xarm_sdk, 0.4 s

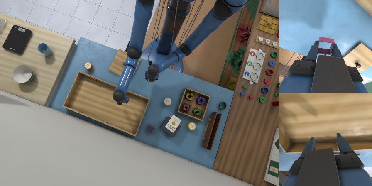R 647 -275 105, 0 0 -100, -4 -100 0, 70. L 435 -94 86, 1 0 -100, 15 -99 0, 44. Base. Camera 754 -123 1371, -15 -3 -99, -20 98 0
right.set_servo_cartesian([647.4, -274.7, 105.0, -179.9, -0.1, -2.2])
right.set_gripper_position(633)
left.set_servo_cartesian([435.0, -94.5, 85.7, 179.9, -0.6, 8.7])
left.set_gripper_position(401)
base.move(0.0, 0.0, 0.0)

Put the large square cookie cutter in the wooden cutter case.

right.set_servo_cartesian([648.1, -272.2, 105.2, -180.1, -0.1, -2.1])
left.set_servo_cartesian([435.6, -92.1, 85.5, 179.7, -0.5, 8.7])
left.set_gripper_position(314)
base.move(22.7, 71.5, 2.9)
